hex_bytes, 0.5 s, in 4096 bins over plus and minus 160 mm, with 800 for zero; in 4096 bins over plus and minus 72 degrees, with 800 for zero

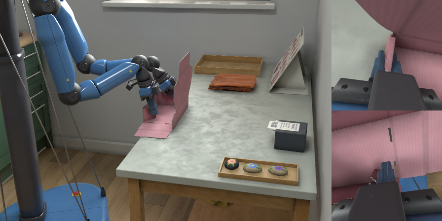R -68 723 1828, 25 97 -7, -27 0 -96, 0. L 51 742 2006, 58 79 -17, -27 0 -96, 13. Base. Camera 1530, -1 37 93, 100 3 0

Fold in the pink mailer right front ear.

7C577C79E7F98247FEFFF800800800800800800F6B800800800
